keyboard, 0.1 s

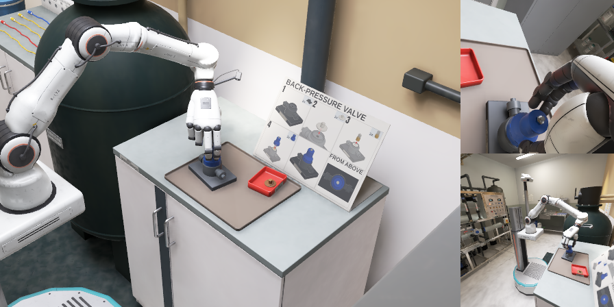R -42 1082 1512, 1 100 0, 5 0 -100, 52, tips 20 30 177, 34 104 178, 9 103 178, -14 57 87, -31 57 78. Camera 2055, 1 59 81, 100 -2 0

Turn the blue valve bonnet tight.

> a1 r10 z4 index 0 -1 0 ring 0 -1 3
